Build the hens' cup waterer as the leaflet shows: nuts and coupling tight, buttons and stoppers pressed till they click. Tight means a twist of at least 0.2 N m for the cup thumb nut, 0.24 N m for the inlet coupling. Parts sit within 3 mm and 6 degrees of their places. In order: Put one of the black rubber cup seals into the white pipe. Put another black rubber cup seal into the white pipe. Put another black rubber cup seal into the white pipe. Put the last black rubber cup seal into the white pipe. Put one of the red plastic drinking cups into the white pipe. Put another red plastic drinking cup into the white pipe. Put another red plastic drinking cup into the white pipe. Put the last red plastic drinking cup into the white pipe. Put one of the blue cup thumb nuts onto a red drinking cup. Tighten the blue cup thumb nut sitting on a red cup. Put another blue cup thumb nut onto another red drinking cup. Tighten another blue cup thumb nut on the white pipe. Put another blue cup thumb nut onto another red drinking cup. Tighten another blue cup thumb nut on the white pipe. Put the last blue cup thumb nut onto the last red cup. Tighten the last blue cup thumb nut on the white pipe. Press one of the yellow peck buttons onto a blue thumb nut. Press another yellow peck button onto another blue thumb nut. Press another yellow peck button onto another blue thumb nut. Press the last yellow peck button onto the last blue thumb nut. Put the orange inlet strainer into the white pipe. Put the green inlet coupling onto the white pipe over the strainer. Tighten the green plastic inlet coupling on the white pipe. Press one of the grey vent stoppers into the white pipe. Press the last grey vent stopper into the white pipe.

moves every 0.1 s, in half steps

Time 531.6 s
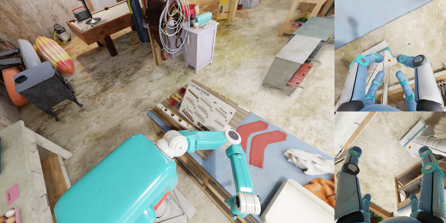C551 R425650157500600500572500570126t500427623i572500623m500572623r428500623e359630154 L559720266500600500588500453038t500525623i526500623m500474623r474500623e560676339

B546526477
R496496502 B540525477
B532525477
B524525477
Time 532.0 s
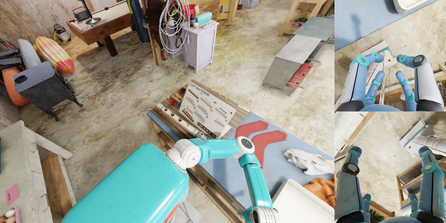C551 R436650146500600500572500570126t500427623i572500623m500572623r428500623e371629142 L570720255500600500588500453038t500525623i526500623m500474623r474500623e572676327

B515524477
B507524476
B503524476
L496496502 B501523481
